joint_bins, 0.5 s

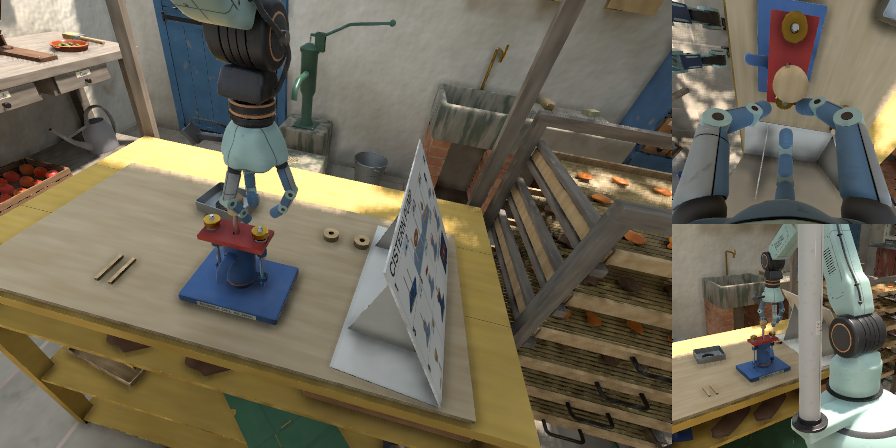R joints 3 19 105 0 51 20, 468 -27 228, 0 0 -100, 92 -40 0, 35, tips 0 -25 146, 23 10 146, -21 15 146. Torso joints 314. Base. Camera 85 -206 547, 77 10 -63, 21 -97 11

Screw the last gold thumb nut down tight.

115 118 120 126 147 77 70 128 127 128 128 129 128 127 127 128 128 128 128 128
